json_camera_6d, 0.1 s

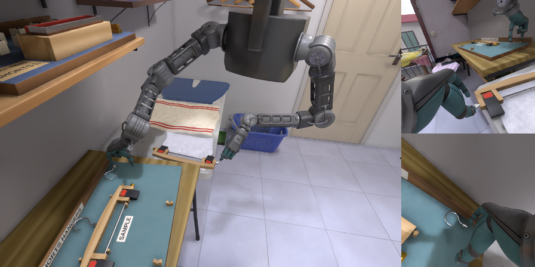R -331 121 931, 1 75 66, -98 -12 15, 54, tips 15 0 125, 15 93 125, 7 44 74, -10 40 66. L 107 114 1101, -48 72 50, 24 -44 87, 13, tips 15 -27 125, 15 -67 126, 7 -43 74, -10 -40 66. Base. Camera 1500, 4 -83 -56
{"right": {"position": [-0.331, 0.121, 0.931], "rotation": [-0.192, 0.645, -0.740, -0.981, -0.120, 0.150], "gripper": 0.054, "thumb": [0.015, 0.000, 0.125], "index": [0.015, 0.093, 0.125], "middle": [0.007, 0.044, 0.074], "ring": [-0.010, 0.040, 0.066]}, "left": {"position": [0.107, 0.114, 1.101], "rotation": [-0.844, -0.535, -0.038, 0.238, -0.437, 0.867], "gripper": 0.013, "thumb": [0.015, -0.027, 0.125], "index": [0.015, -0.067, 0.126], "middle": [0.007, -0.043, 0.074], "ring": [-0.010, -0.040, 0.066]}, "base": [0.000, 0.000, 0.000]}

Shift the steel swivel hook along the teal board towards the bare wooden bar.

{"right": {"position": [-0.339, 0.127, 0.938], "rotation": [-0.142, 0.648, -0.749, -0.990, -0.093, 0.107], "gripper": 0.054, "thumb": [0.015, 0.000, 0.125], "index": [0.015, 0.094, 0.125], "middle": [0.007, 0.044, 0.074], "ring": [-0.010, 0.041, 0.065]}, "left": {"position": [0.107, 0.114, 1.101], "rotation": [-0.844, -0.535, -0.037, 0.238, -0.437, 0.867], "gripper": 0.013, "thumb": [0.015, -0.026, 0.124], "index": [0.015, -0.067, 0.125], "middle": [0.006, -0.044, 0.074], "ring": [-0.010, -0.040, 0.066]}, "base": [0.000, 0.000, 0.000]}
